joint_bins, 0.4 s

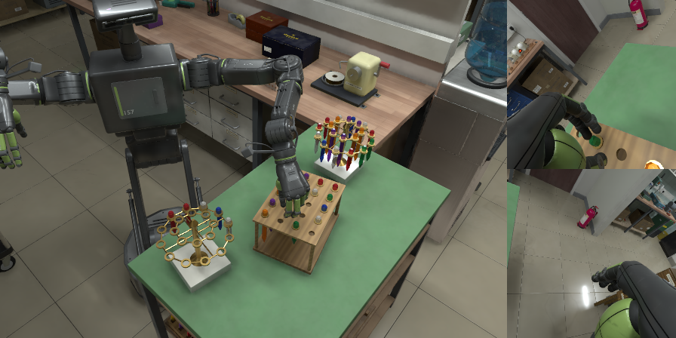R joints 129 68 -82 114 -85 98 -134, 397 -298 414, -1 0 -100, 100 0 -1, 96, tips 15 -12 123, 21 106 124, 4 106 125, -13 107 122, -28 104 102. L joints 113 57 -113 86 79 -57 42, 594 361 214, 0 -1 -100, -99 -13 0, 24, tips 15 -27 125, 24 -66 125, 6 -66 125, -10 -40 66, -21 -39 60. Torso joints 461. Base. Camera 1297 84 1067, -71 18 -68, 25 97 0

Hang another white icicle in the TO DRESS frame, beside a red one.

128 128 128 128 128 128 128 255 128 128 128 128 128 128 128 128 128 128 128 128 128 128 128 114 132 132 81 148 141 82 63 128 128 128 128 128 128 128 128 128 128 128 128 128 128 128 127 128 128 128
